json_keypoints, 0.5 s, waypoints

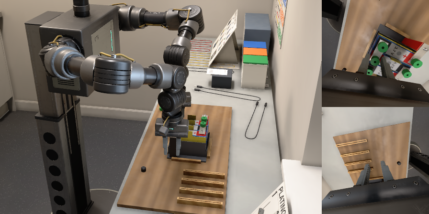R 497 -294 188, 0 0 -100, -99 -16 0, 31. L 442 -4 143, 0 0 -100, 95 31 0, 31. Base. Camera 798 -1446 1009, -25 84 -48, 96 28 -1
{"right": {"points": [496.9, -294.0, 307.7, 522.4, -290.3, 187.8, 471.8, -298.5, 187.7]}, "left": {"points": [441.9, -4.3, 262.9, 466.3, 3.6, 143.0, 417.8, -12.5, 142.9]}, "base": [0.0, 0.0, 0.000]}

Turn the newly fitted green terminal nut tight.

{"right": {"points": [497.0, -293.6, 307.8, 522.5, -290.0, 187.8, 471.8, -298.2, 187.7]}, "left": {"points": [441.9, -5.0, 263.9, 454.6, 4.9, 143.9, 429.6, -15.2, 143.9]}}
